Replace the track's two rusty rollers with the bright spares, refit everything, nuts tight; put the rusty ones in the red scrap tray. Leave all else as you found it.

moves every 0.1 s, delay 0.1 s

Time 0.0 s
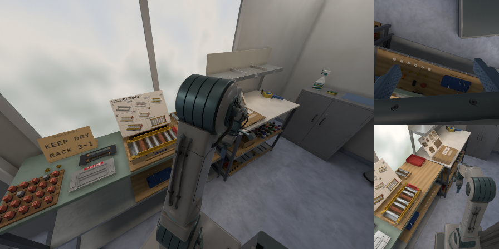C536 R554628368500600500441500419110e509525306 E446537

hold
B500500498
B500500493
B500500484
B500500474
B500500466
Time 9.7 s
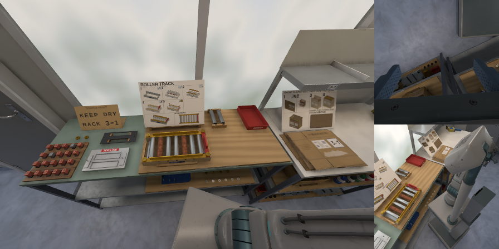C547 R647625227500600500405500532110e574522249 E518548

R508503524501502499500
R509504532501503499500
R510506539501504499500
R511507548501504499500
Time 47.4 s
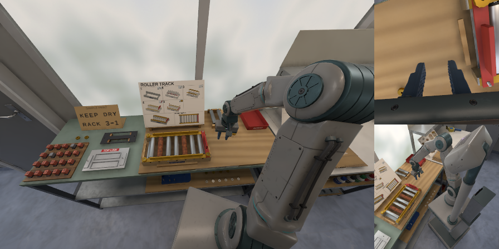C547 R548648359501600501402501520033e559529298 E518548

R457502459499532501500
R466506467499524501500
R476510478500516500500
R486513488500509500500
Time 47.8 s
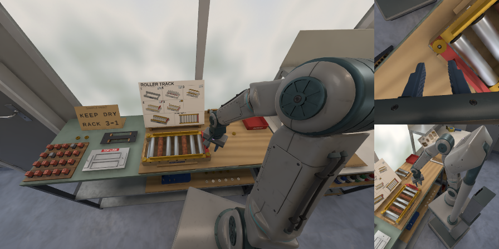C547 R532650344500600500418500558033e548524289 E518548

R494512494
hold
hold
R499500500
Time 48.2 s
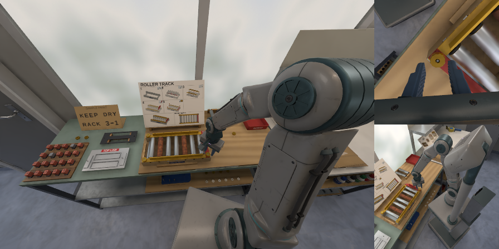C547 R530653341500600500421500562033e546525291 E518548

R499500500
R499501500
R500505500
R500511500
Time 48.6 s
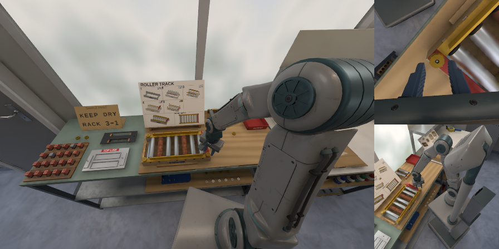C547 R529653341500600500421500562033e546525291 E518548

R500514500
R500514500
R500512500
R500509500
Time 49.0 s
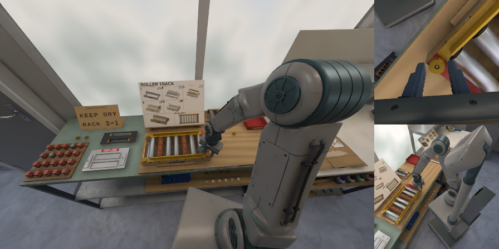C547 R529659341500600500421500562033e546527295 E518548

R500505500
hold
hold
R500499501500500500467
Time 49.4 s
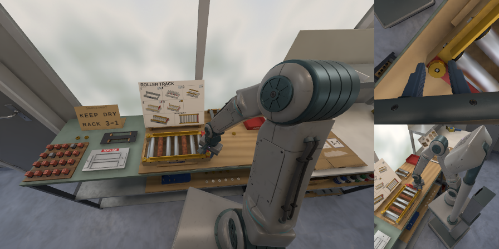C547 R529661341500600500421500562033e546528297 E518548

hold
hold
R501500500
R501500500500499500500
R501499500500489500500
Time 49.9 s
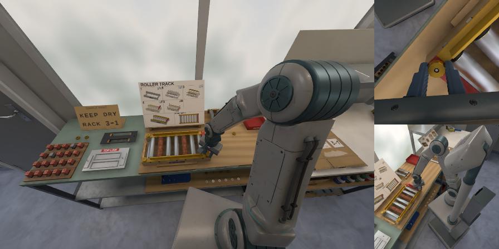C547 R529661341500600500421500561025e546528297 E518548

R501499500500476500500
R501499500500459500500e515502502
R501500500500447500500
R501499500500441500500
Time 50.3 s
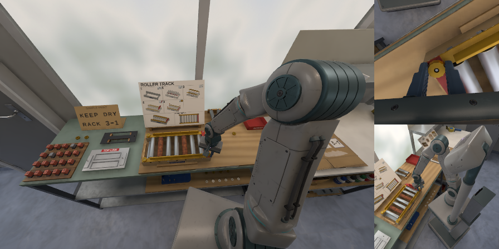C547 R529661341500600500401500516025e550528298 E518548

R501499500500440500500
R501499500500440500500
R500499500500440500500
R500500500500440501500
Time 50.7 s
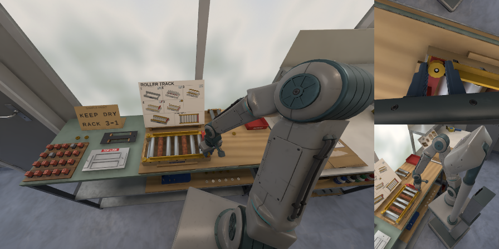C547 R530661341500600500415500447025e555529299 E518548

R500500500500440501500
R500500500500440500500
R500500500500440500500
R500500500500440500500e527511506
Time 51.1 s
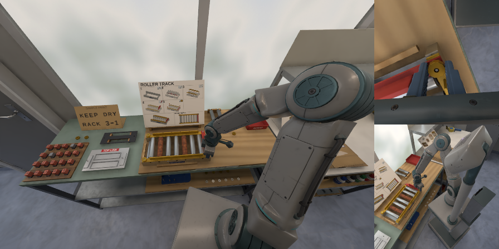C547 R529660341500600500493500400025e565532301 E518548

R500500500500439500500
R500500499500439500500
R500500499500440501500
R500500499499440501500
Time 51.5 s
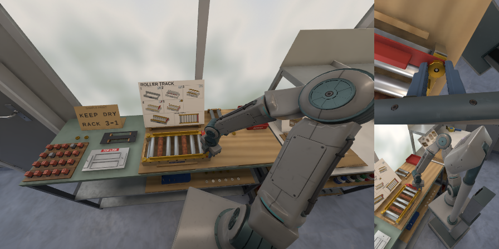C547 R529660341500600500562500422025e573536303 E518548

R500500499499442501500
R500500499500452500500
R500500499500465500500
R500500499500480500500
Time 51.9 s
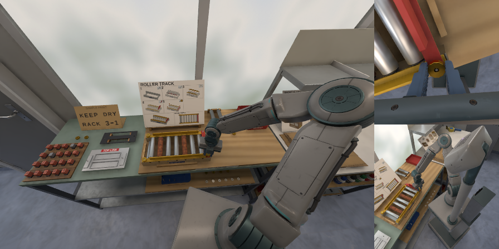C547 R529660341500600500599500488025e584543306 E518548

hold
hold
hold
R500500499500502500510
R500500499500505500507
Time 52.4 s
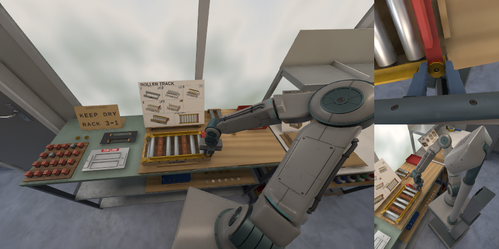C547 R529660341500600500600500495025e585543306 E518548

R500500500500515500500
R500500500500527500500
R500499500500542500500e485489495
R500499500500553500500
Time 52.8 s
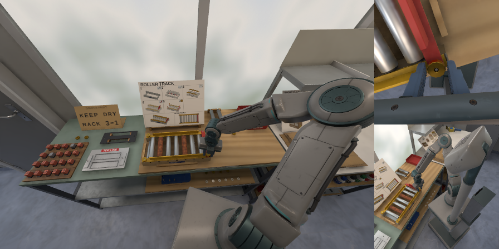C547 R529660341500600500595500469032e581540305 E518548

R500500501500559500500
R500500501500560500500
R500499500500560500500
R501499499500560500500
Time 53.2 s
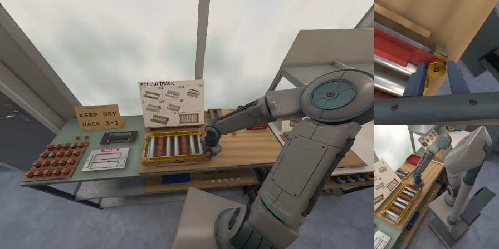C547 R529660341500600500543500410032e571534302 E518548

R500500499500560500500
R500500500499560499500
R500500501499560499500
R500500501500560500500
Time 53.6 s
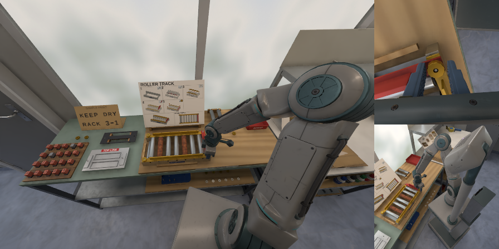C547 R530660341500600500472500404032e563531301 E518548

R500500500500560500500
R501499499500560500500e484495496
R500500500500560500500
R501500500500560500500
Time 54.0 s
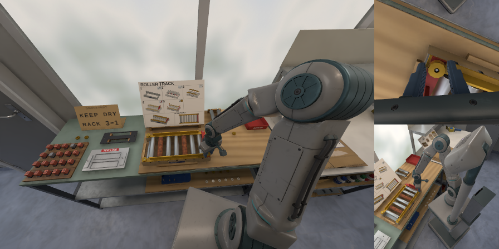C547 R529660341500600500410500457032e555529299 E518548

R500500500500560500500
R500499500500560500500
R500500500499560499500
R500500500499560500500
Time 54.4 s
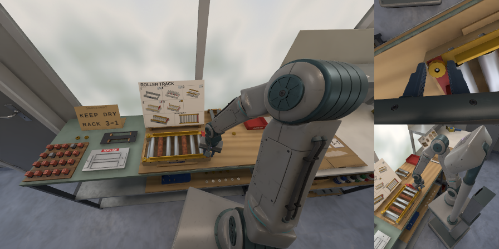C547 R530660341500600500412500548032e547528297 E518548

R500500500500560500500
R501500499500560500500e488499496
R500500500500560499500
R500500500500560499500
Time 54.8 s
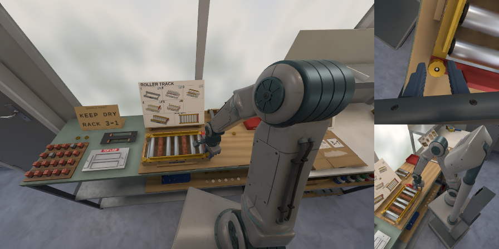C547 R529660341500600500466500594032e542527296 E518548

R500499500500560499500
R501500500500558500500
R501500501501550500500
R500500500500538500487
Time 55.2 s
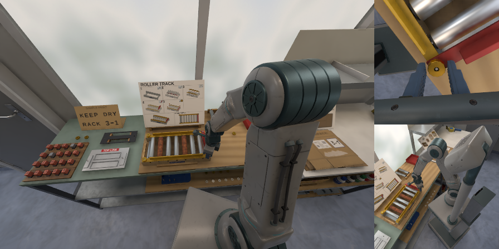C547 R530660341500600500547500588032e536527295 E518548

R500500499500520500500
R500500500500503500500
R501500501500486500500
R501500501500472500500
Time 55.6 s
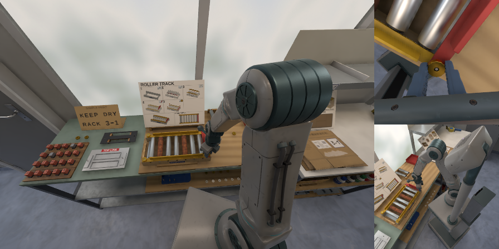C547 R529660341500600500573500568025e534527295 E518548

R501500501500457500500e514499502
R501500500500446500500
R501500500500441500500
R500500500500440500500
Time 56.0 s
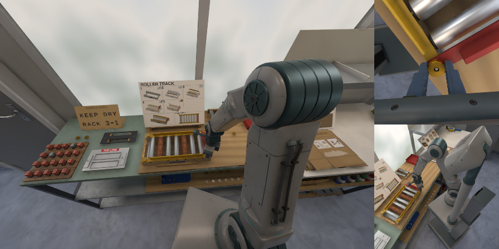C547 R530660341500600500529500596025e538527295 E518548

R500500500500439500500
R500500500500439501500
R500500499500440501500
R500500499500440500500
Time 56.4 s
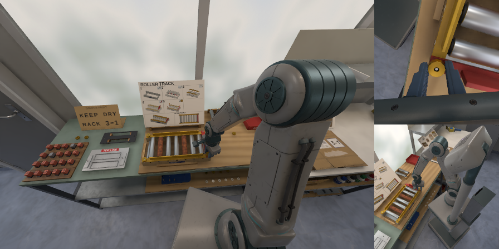C547 R530660341500600500448500585025e544527296 E518548

R500500499500440500500
R500500499500440500500
R500500499499440500500e520503505
R500500499499439500500
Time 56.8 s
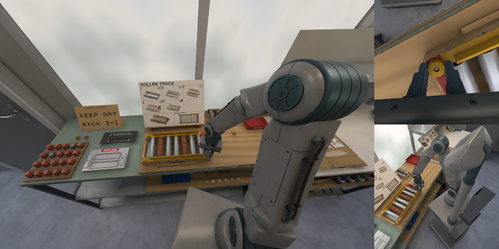C547 R529660342500600500400500509025e551528298 E518548

R501500499500439500500
R501500499500440501500
R501500499500440501500
R501500499500440500500
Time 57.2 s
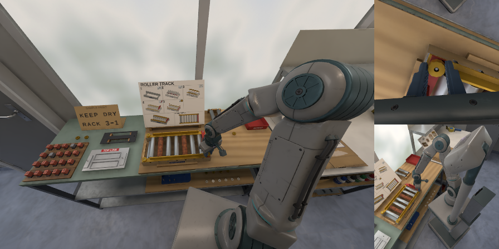C547 R529660342500600500420500440025e557529299 E518548

R501500499500440500500
R501500499500440500500
R501500499500440500500e526510507
R501500499500440500500
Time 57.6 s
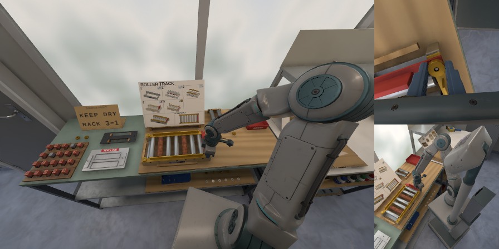C547 R529660341500600500502500400025e568533301 E518548

R501500499500440500500
R501500499500440500500
R501500500500440500500
R501500500500442500500
